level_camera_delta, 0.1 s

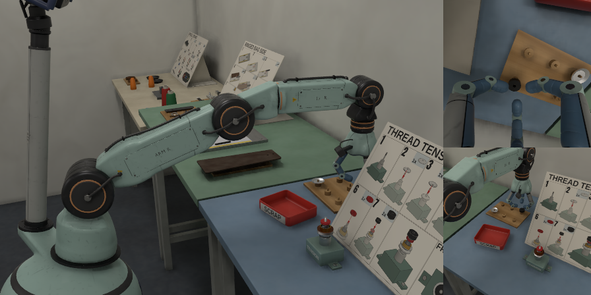R 342 600 1241, 0 100 0, -17 0 99, 31, tips 0 -24 132, 20 12 132, -20 12 132. Base. Camera 661, -2 36 93, 100 5 0

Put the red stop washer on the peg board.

R473486490500500500498t500500500i499500500m502500500 B500500500
